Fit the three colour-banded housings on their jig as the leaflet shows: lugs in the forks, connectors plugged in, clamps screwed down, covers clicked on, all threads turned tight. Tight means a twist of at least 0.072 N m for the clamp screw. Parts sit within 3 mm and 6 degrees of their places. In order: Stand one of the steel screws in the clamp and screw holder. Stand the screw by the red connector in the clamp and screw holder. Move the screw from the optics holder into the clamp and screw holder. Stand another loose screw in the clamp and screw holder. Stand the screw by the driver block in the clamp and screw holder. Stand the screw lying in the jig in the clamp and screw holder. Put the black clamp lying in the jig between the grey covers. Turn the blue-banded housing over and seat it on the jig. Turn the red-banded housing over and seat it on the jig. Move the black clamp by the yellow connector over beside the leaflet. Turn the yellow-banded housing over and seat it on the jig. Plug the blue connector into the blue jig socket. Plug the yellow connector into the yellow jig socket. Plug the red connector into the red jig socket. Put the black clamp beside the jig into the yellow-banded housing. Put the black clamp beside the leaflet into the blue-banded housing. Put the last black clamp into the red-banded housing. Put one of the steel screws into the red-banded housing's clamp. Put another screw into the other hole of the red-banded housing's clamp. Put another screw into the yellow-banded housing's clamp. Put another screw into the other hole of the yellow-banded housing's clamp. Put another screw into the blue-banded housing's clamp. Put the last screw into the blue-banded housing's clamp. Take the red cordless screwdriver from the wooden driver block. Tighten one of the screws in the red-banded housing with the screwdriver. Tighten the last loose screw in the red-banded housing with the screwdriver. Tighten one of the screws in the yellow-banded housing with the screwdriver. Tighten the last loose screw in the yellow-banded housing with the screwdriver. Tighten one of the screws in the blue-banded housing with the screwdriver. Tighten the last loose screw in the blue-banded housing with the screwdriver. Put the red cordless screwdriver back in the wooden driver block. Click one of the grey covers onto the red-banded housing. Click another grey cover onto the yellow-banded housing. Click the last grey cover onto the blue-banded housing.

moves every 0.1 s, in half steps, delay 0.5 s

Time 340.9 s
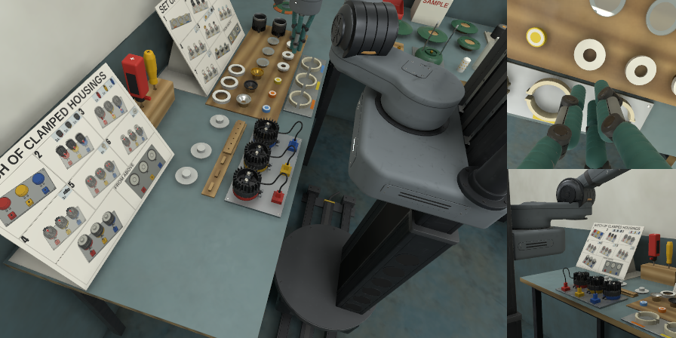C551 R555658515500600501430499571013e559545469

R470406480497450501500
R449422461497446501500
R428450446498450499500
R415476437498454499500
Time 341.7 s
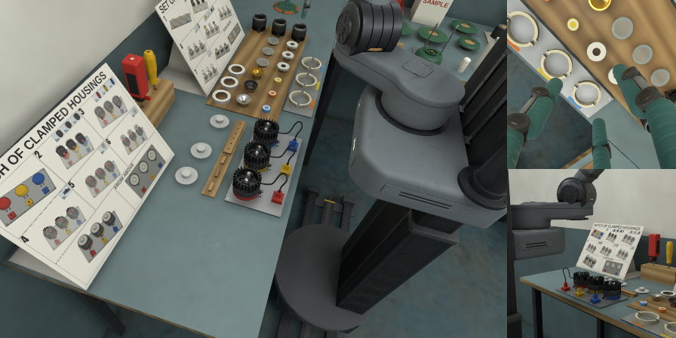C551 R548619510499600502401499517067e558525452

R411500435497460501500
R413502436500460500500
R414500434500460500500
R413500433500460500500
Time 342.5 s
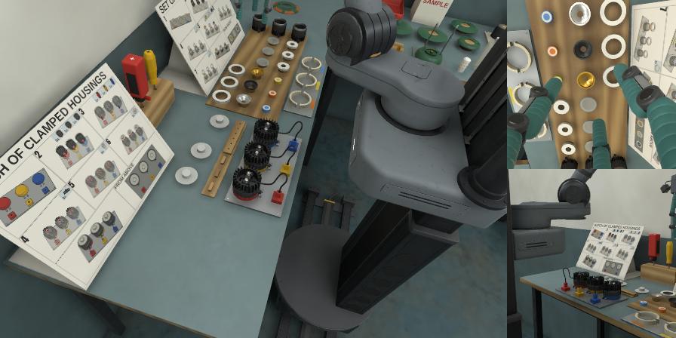C551 R509617482500600501411501455067e539522434

R411500435499460502500
R413500436499462502500
R413500436499460502500
R413500436499460502500
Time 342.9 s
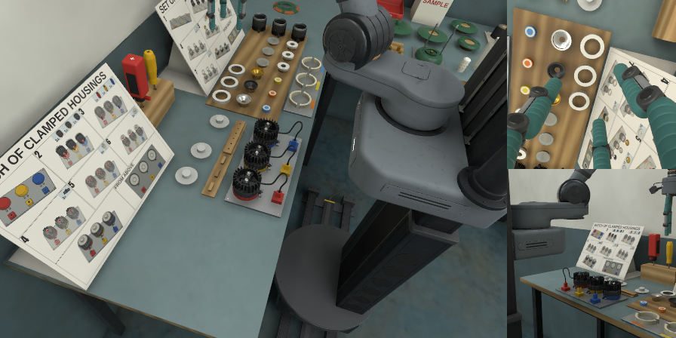C551 R489617468500600501428501430067e529525428

R411502435501460503500
R412502437502460501500
R417500441500462500500
R425502446499466502500
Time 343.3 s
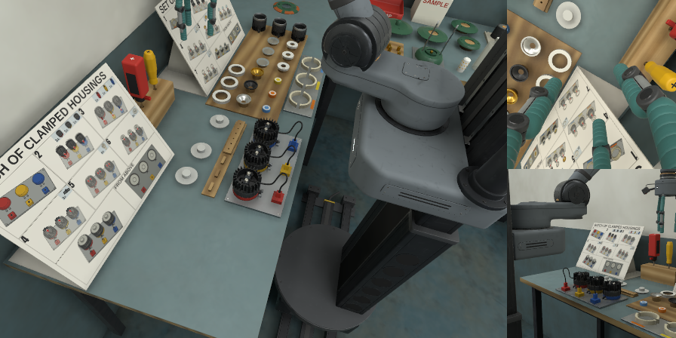C551 R470617453500600501452501412067e517530422

R444516461499472502500
R465526477501476503500
R484520492501486503500
hold
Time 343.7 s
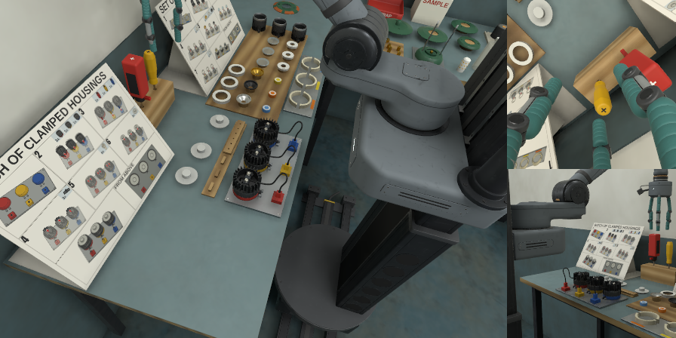C551 R451617439500600501481501402067e504541416

R499498502
R499498502500500500500
R500500500
hold
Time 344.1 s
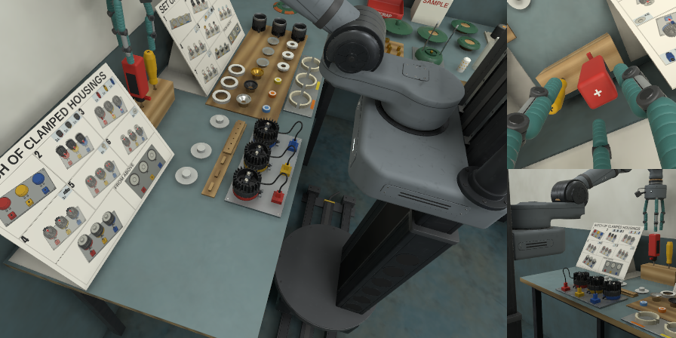C551 R441621432500600501501501400067e497550414

hold
hold
hold
R498526503
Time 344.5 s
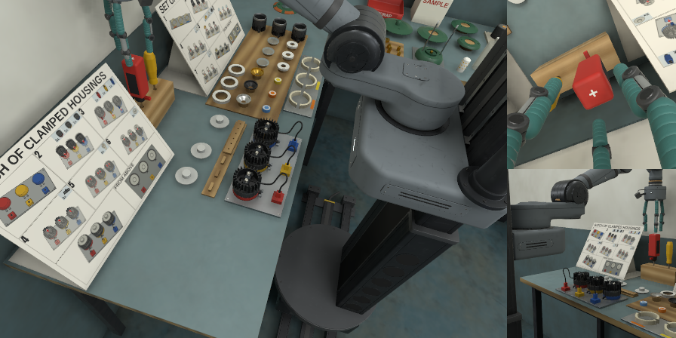C551 R441621432499600501502501400067e497550414

R496552507499500502500
R497566505
R499564502
R498560499
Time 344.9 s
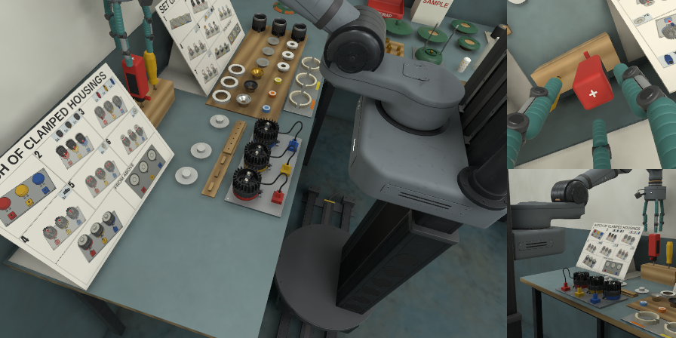C551 R441621432499600501502501400067e497550414

R498550499
R500530500
hold
hold
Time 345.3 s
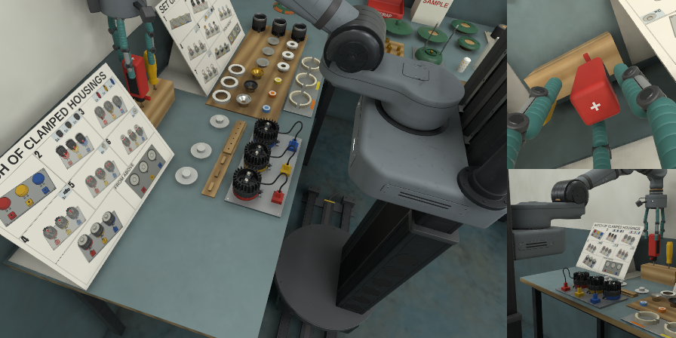C551 R440634433499600500502500400067e497552415

hold
hold
R499500502500500500466
hold
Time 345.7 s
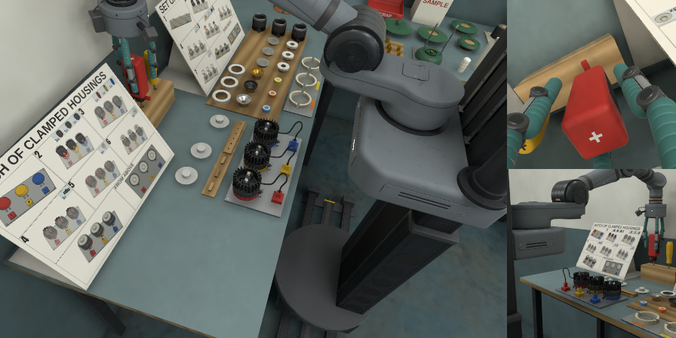C551 R440641433499600500502500400067e496554415

R500500500
hold
hold
hold
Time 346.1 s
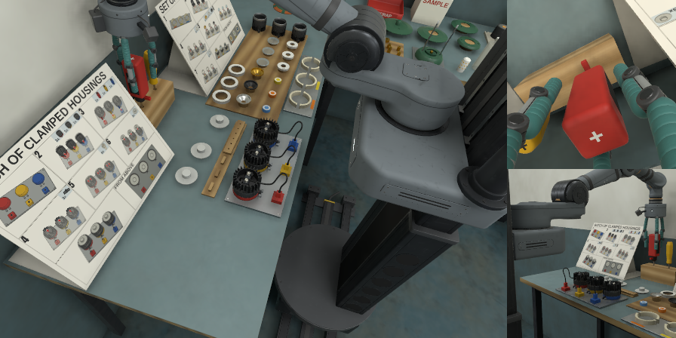C551 R440640433499600500502500400067e496553415

hold
hold
hold
hold
